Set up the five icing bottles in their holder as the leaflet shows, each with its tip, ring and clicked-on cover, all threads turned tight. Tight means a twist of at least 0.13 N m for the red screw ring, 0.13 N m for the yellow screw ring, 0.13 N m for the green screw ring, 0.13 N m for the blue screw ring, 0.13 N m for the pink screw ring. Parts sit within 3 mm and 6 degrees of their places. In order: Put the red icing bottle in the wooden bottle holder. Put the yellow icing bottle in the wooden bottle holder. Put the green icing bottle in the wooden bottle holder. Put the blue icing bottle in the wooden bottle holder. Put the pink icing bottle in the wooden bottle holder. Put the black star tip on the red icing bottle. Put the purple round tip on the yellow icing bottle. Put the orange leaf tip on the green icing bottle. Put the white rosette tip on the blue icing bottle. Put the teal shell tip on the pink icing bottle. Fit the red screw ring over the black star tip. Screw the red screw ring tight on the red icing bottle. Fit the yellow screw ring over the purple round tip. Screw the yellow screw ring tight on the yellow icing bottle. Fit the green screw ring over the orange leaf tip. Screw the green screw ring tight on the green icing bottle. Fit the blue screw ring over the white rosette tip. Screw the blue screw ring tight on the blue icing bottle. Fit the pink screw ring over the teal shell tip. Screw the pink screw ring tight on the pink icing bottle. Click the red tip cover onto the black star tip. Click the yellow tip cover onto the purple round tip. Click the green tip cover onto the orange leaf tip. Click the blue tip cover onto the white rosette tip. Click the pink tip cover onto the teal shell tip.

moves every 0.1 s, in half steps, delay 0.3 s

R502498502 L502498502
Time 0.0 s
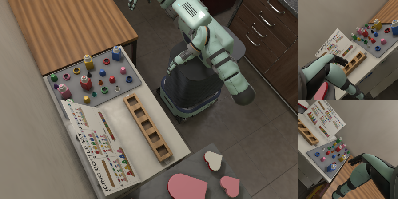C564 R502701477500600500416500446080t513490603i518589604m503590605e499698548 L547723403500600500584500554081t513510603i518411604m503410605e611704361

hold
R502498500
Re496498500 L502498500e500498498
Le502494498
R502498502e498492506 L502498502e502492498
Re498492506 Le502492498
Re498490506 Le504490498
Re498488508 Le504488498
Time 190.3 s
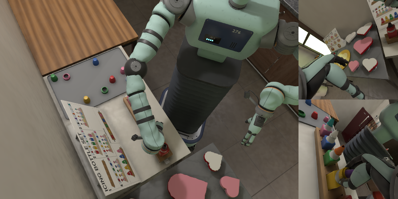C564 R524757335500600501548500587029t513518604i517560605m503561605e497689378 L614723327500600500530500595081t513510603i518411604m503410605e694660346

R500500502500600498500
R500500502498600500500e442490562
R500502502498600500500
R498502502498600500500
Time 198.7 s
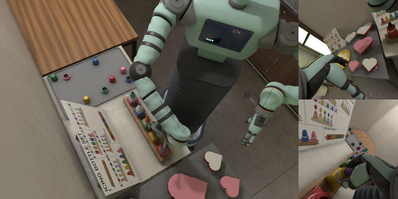C564 R524757334500600501432499574030t513519604i518561605m504562605e504690375 L615723327500600500530500595081t513510603i518411604m503410605e694660346

R498502504498608500500m500491498
R498502506498608500500
R498502504500608498500
R500502504500608498500
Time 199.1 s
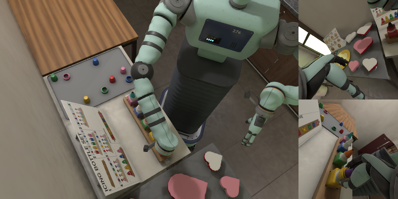C564 R523757334500600501497499600030t512518604i517560605m503561604e504688374 L615723327500600500530500595081t513510603i518411604m503410605e694660346

R500502504500608498500e425504557
R498502502500608498500
R498502502498606500500
R498502502498608500500
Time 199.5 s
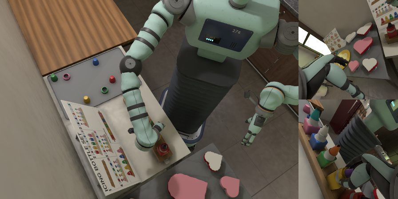C564 R524757335500600501572500570030t512518604i517560605m503561605e492690382 L615723327500600500530500595081t513510603i518411604m503410605e694660346

R498502502498608498500e444480562
R496504502498608500500
R496504502498596500500
R500504504498580498500e483472515
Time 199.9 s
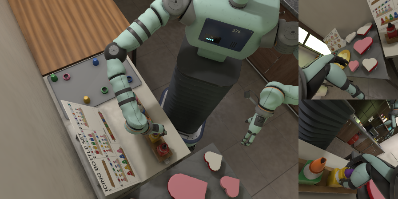C564 R524757335499600501600501494029t512518604i517560605m503561605e476689397 L615723327500600500530500595081t513510603i518411604m503410605e694660346

R502504506500572498500e490522529
R500504506500580500500e497572544
R496504502498594502500
R496502502498604502500
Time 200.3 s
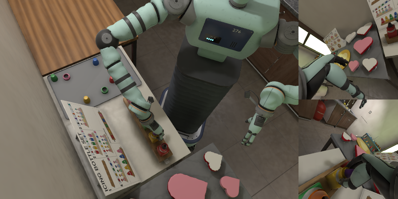C564 R524757335500600500570500429029t513518604i517560605m503561605e469680403 L615723327500600500530500595081t513510603i518411604m503410605e694660346

R498502500498608502500
R498502500498610502500
R496502502498610502500
R496502502498596504500
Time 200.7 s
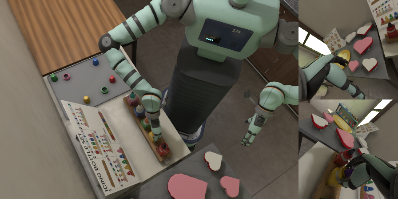C564 R524757335501600501509501400029t513518604i517560605m503561605e471696409 L615723327500600500530500595081t513510603i518411604m503410605e694660346

R498502504500576504500
R498502504500560504500e557540481
R496502504500548504500
R496502504500530502500
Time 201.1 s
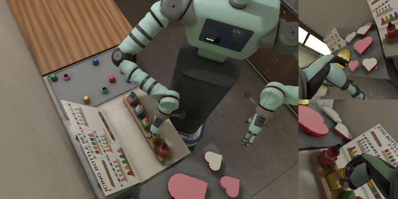C564 R524757334501600500435501424029t511518604i518560605m503561605e484711405 L615723327500600500530500595081t513510603i518411604m503410605e694660346

Rt509528490i499483495m501490497
hold
R496502504500502502500t511528490
R496502504
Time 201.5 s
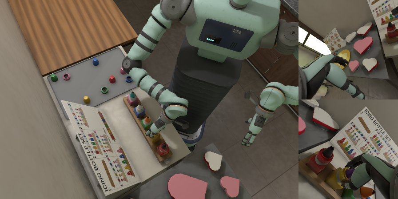C564 R524758334500600500413500451029t507519604i518559605m503562605e494718402 L615723327500600500530500595081t513510603i518411604m503410605e694660346

hold
Rt511528491i497483495
Rt507516497i498490498m500494499
Rt500502500i500499500m500499500
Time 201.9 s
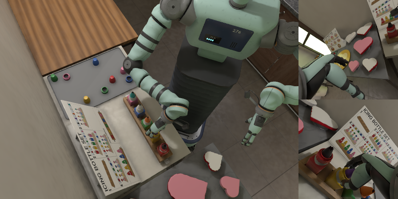C564 R524758334499600500412499452029t508519604i520559605m504562605e495719402 L615723327500600500530500595081t513510603i518411604m503410605e694660346

Rt500499500i500501500m500501500
Rt500499500i500502500m500502500
Rt500499500i500502500m500503500
Rt500499500i500502500m500503500
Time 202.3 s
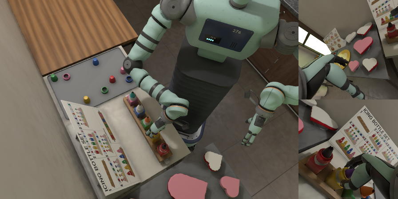C564 R524758334499600500412499452031t507517604i520560605m504562605e495719402 L615723327500600500530500595081t513510603i518411604m503410605e694660346

Rt502492500i499508500m500508500
Rt504491500m500505500
Rt504494500i498505500
Rt503499500
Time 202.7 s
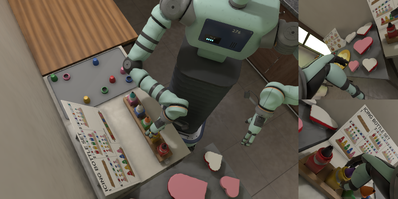C564 R523758334499600500412499453037t508515604i520563605m504565605e495719402 L614723327500600500530500595081t513510603i518411604m503410605e694660346

R498484502
R498458504
R491444513500496500500
R476444528500488500500e465488520
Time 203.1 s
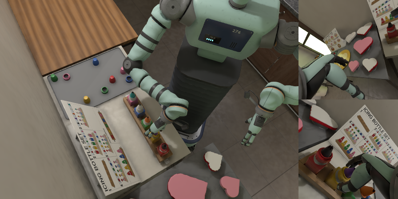C564 R523758335499600500412499453049t512508604i518569605m504570605e495719402 L615723327500600500530500595081t513510603i518411604m503410605e694660346

R457452545500480500500
R439466560500474500500
R428480570502470498500
R424490575502468498500
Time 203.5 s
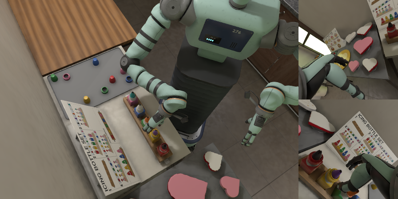C564 R520747338500600500415499447048t512509604i518569605m504570605e492718404 L615723327500600500530500595081t513510603i518411604m503410605e694660346

R426496575502468500500
R428498574500468500500
R428502574500466500500
R428508572500466500500e461392615
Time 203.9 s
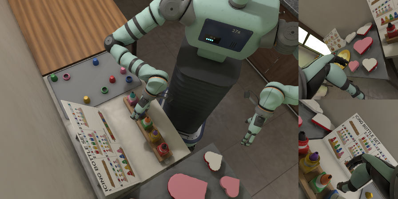C564 R504743354500600500430500429048t512509604i518569605m504570605e473709423 L614723327500600500530500595081t513510603i518411604m503410605e694660346

R432516570500468500500
R436530568500470500500
R438542566500470498500
R438546564500472498500
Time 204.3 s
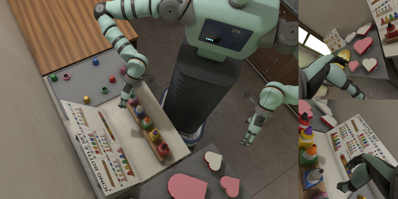C564 R488745370500600500450500413048t512509604i518569605m504570605e461690450 L614723327500600500530500595081t513510603i518411604m503410605e694660346

R440548562500472498500
R440550562500472500500
R442550562500474500500
R445548559500476498500
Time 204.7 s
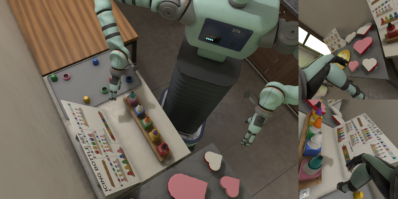C564 R474755384500600500471500404048t512509604i518569605m504570605e461671464 L614723327500600500530500595081t513510603i518411604m503410605e694660346

R455544549500478500500
R470536534500486500500
R485524519500492500500
R496510508
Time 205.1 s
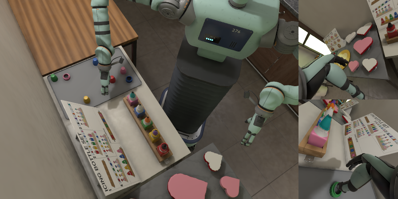C564 R461766397500600500491500400048t512509604i518569605m504570605e462667467 L614723327500600500530500595081t513510603i518411604m503410605e694660346

R502500502
hold
hold
hold
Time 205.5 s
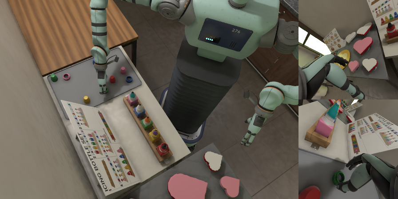C564 R458772401500600500497500400048t512509604i518569605m504570605e462670468 L614723327500600500530500595081t513510603i518411604m503410605e694660346

hold
R502496500
hold
R502494500
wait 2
R502498502
hold
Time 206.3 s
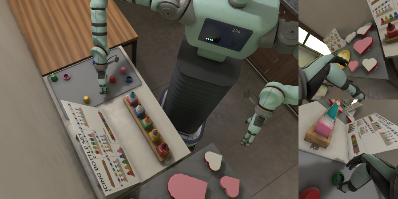C564 R458771400500600500497500400048t512509604i518569605m504570605e462669467 L614723327500600500530500595081t513510603i518411604m503410605e694660346

hold
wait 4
R500510504
R496524508
R496528506
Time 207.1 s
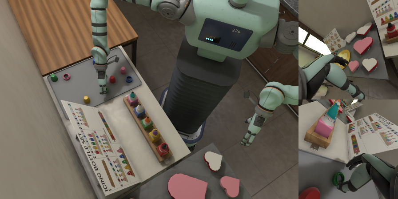C564 R458771400500600500497500400048t512509604i518569605m504570605e462670467 L614723327500600500530500595081t513510603i518411604m503410605e694660346

R500526502
R502518500
R502510502
R502502502
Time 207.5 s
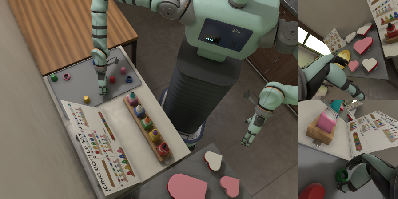C564 R457777401500600500497500400048t512509604i518569605m504570605e462674467 L614723327500600500530500595081t513510603i518411604m503410605e694660346

R502498502
hold
hold
Rt501506500i500494500m500494500
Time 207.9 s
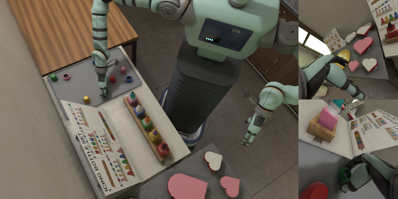C564 R457780401500600500497500400048t512509604i518569605m504570605e462677467 L614723327500600500530500595081t513510603i518411604m503410605e694660346

Rt501512500i500489500m500489500
Rt500512500i500488500m500488500
Rt500502500i500499500m500499500
Rt501512498i499494499m500498499
Rt502524493i499487496m500495497
Rt503528491i499483495m500491497
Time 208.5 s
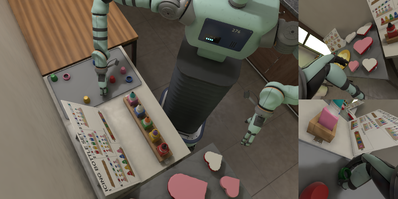C564 R457780401500600500497500400032t513516604i518561605m504561606e462677467 L614723327500600500530500595081t513510603i518411604m503410605e694660346

Ri500483495m500491497
R504482500t502527491i500480494m500488497
R506458498498498500500
R517444489500494500500
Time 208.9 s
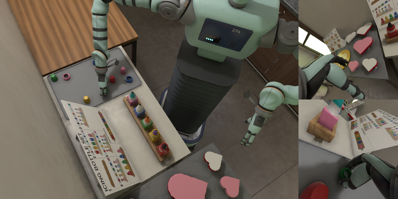C564 R457780401500600500497500400030t513519604i517561605m503562605e462677467 L614723327500600500530500595081t513510603i518411604m503410605e694660346

R536440472500486500500
R553442457500478498500
R561446448500474500500
R565448446500472500500
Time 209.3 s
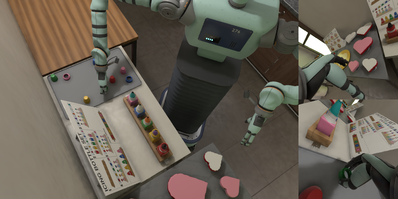C564 R459773400500600500499500400029t512518604i519560605m503561605e462671467 L614723327500600500530500595081t513510603i518411604m503410605e694660346

R565450448500472498500
R563450450500472498500e497470448
R565448450500472500500t504528490i498482494e499474450
R571448448500472500500e499470446
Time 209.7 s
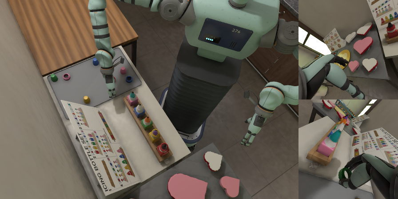C564 R471761388500600500517500402029t512518604i519560605m503561605e460661457 L614723327500600500530500595081t513510603i518411604m503410605e694660346

R571450444500472500500e500476440
R569454442500470498500
R573462442500470498500
R574468439500470500500
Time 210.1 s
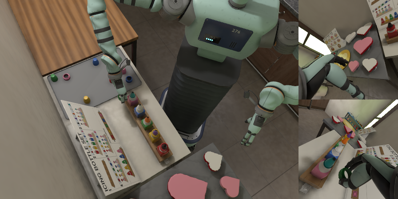C564 R485750377500600500538500407029t513518604i518560605m503561605e459654445 L614723327500600500530500595081t513510603i518411604m503410605e694660346

R574474439500470500500
R571482442498470498500
R559492452498474498500
R544504465500482500500
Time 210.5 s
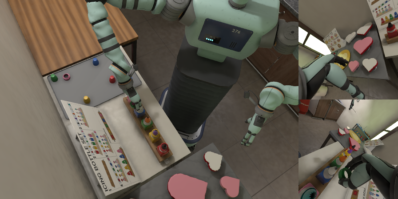C564 R501742363500600500558501418029t514518604i518560605m503561605e460651430 L614723327500600500530500595081t513510603i518411604m503410605e694660346

R527518480500490500500
R512522493498494500500t501528490
R502510500498492500500
R500500502500492500500
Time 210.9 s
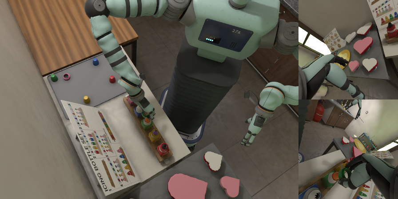C564 R513741352500600501573500431029t514518604i518560605m503561605e463653415 L614723327500600500530500595081t513510603i518411604m503410605e694660346

hold
hold
hold
hold
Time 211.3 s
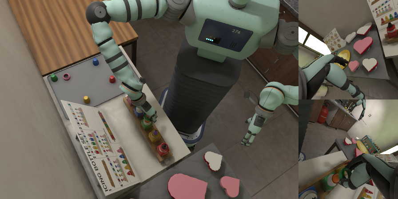C564 R515744351500600500577500436029t512518604i518560605m503561605e464657413 L614723327500600500530500595081t513510603i518411604m503410605e694660346

hold
R502498504
hold
hold
hold
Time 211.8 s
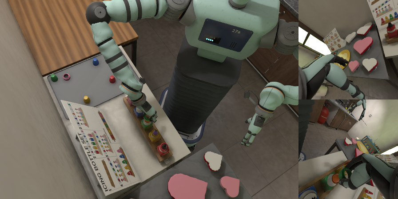C564 R515744351500600500577500436029t512518604i518560605m503561605e464657413 L614723327500600500530500595081t513510603i518411604m503410605e694660346

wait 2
R500510504
R500524506
R500530504e503518488
R500530502e503516488
R502524502e503518490
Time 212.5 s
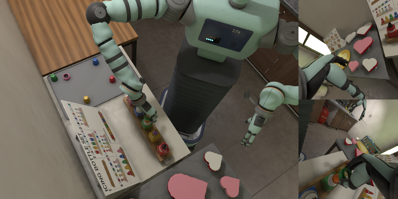C564 R515746351500600500577500436029t512518604i518560605m503561605e464657412 L614723327500600500530500595081t513510603i518411604m503410605e694660346

R502520504e502516494
R500514504e504512492
R500510502e502512496
Re502504496
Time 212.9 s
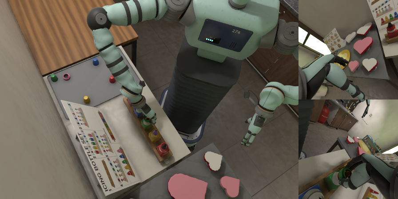C564 R515753351500600501577500436029t512518604i518560605m503561605e464661410 L614723327500600500530500595081t513510603i518411604m503410605e694660346

hold
hold
hold
R500500502
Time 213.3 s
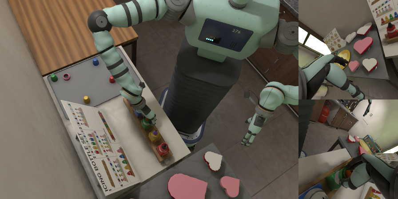C564 R515755352500600500577500436029t512518604i518560605m503561605e465663409 L614723327500600500530500595081t513510603i518411604m503410605e694660346

R500504502498502500500
R502502502500512500500
R504500504502524500500e498504504
R504500502500530500500
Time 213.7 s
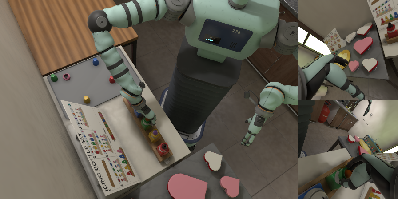C564 R515756352500600500577500436029t512518604i518560605m503561605e465663409 L614723327500600500530500595081t513510603i518411604m503410605e694660346

R498500502498534500500
R498500502498534500500t505529490m501489496
R500500502500540500500
R500502502500562500500
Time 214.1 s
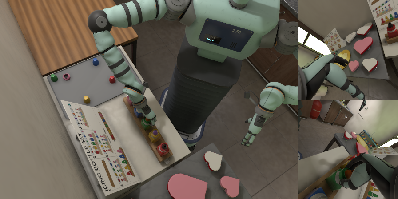C564 R515756351500600501566501425029t511518604i518559605m503561605e464665412 L615723327500600500530500595081t513510603i518411604m503410605e694660346

R500502500500584500500
R498500500498596500500
R500500500498598502500e523570483
R500500500500596502500
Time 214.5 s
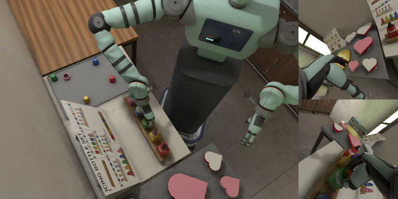C564 R515756351500600501536501407029t511518604i518559605m503561605e462677420 L614723327500600500530500595081t513510603i518411604m503410605e694660346

R498500500500596502500
R498500500500596502500
R500502500500590502500e553560455
R500500502500570502500
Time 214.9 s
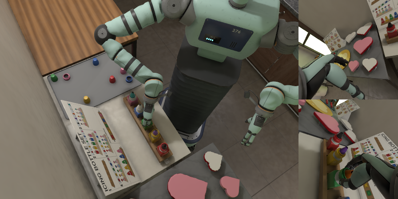C564 R515756351501600500465500406029t512518604i518559605m504561605e466693418 L614723327500600500530500595081t513510603i518411604m503410605e694660346

R500500502502550502500
R504498500500540502500e554572503
R504498498498538502500t505529490
R494504504500532500500e618634557
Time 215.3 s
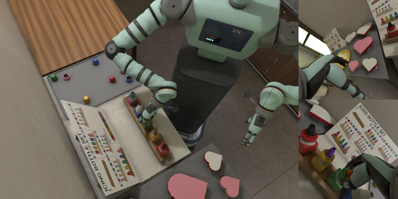C564 R515756350501600499415500447029t512518604i518559605m504561605e476705410 L615723327500600500530500595081t513510603i518411604m503410605e694660346

R493506510502518502500
hold
hold
hold
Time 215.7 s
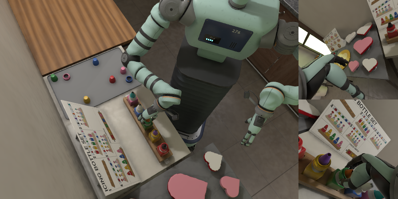C564 R514756349501600499404501473029t512518604i518559605m503561605e495727416 L614723327500600500530500595081t513510603i518411604m503410605e694660346

R498502502t502517496i499490498m500495499
Rt500502500i500499500m500499500
Rt500499500i500501500m500501500
Rt500499500i500502500m500502500
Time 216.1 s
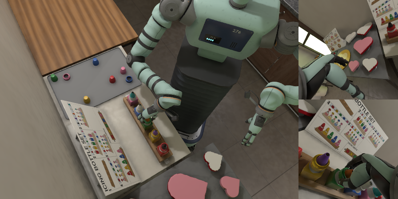C564 R514756350500600499403500475029t514518604i518559605m503560605e498730417 L615723327500600500530500595081t513510603i518411604m503410605e694660346

Rt500499500i500502500m500503500
Rt500499500i500503500m500503500
Rt500494499i500507500m500506500
Rt500494499i500505500m500504500
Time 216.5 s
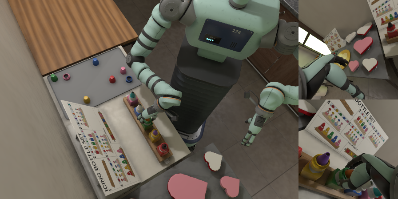C564 R514757350500600500403500475034t513515605i518561605m503562605e497729417 L615723327500600500530500595081t513510603i518411604m503410605e694660346

Rt499496500i500504500m500503500
Rt499499500
R502494504500482500500t500501500e470480500
R502492506500444500500e421446511
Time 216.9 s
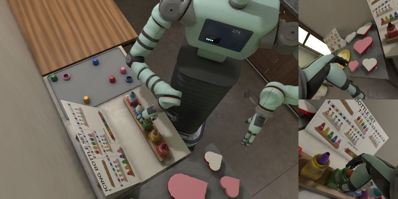C564 R514757350500600500403500475045t513510604i518567605m503567605e497729417 L615723327500600500530500595081t513510603i518411604m503410605e694660346

R500494506500412500500e389416519
R498496504500396498500
R498496506502392498500
R500494504500390498500
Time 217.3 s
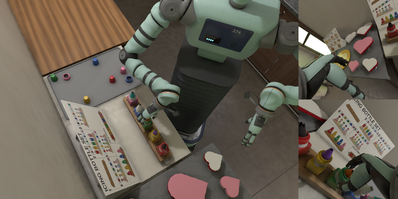C564 R515756350499600500414499449045t513510604i518568605m503568605e489724418 L615723327500600500530500595081t513510603i518411604m503410605e694660346

R500496504500390496500
R502496504502390496500
R500496504500394498500e468408496
R498494502500406496500
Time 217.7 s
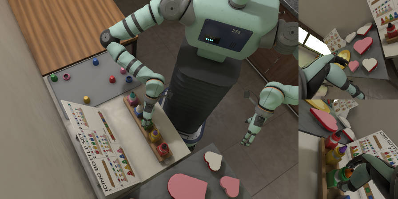C564 R515757351499600500479500402045t513510604i518568605m503568605e469704425 L614723327500600500530500595081t513510603i518411604m503410605e694660346

R498494502500416496500
R496496500500420498500e500452462
R496496498500422500500e506496474
R500494500500420498500
